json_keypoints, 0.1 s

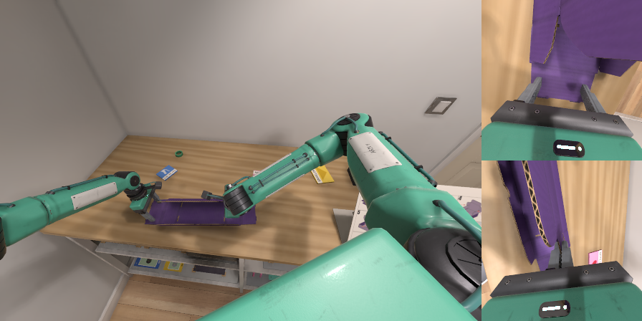R 513 -142 122, 55 0 -84, 79 -33 52, 2. L 666 153 16, -8 -18 -98, -92 40 0, 80. Base. Head -23 45. Camera 120 -33 749, 66 -28 -70, -39 -92 0
{"right": {"points": [447.0, -141.4, 221.9, 503.9, -138.2, 115.7, 521.5, -145.6, 127.3]}, "left": {"points": [675.5, 174.6, 133.7, 620.1, 172.7, 16.1, 711.9, 132.6, 16.1]}, "base": [0.0, 0.0, 0.000], "head": [-0.400, 0.781]}

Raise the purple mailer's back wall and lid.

{"right": {"points": [485.1, -155.8, 235.4, 525.3, -145.5, 122.3, 542.6, -152.7, 129.6]}, "left": {"points": [673.7, 174.4, 110.3, 617.9, 170.3, -7.1, 710.5, 132.4, -7.1]}, "base": [0.1, 0.1, 0.000], "head": [-0.398, 0.781]}
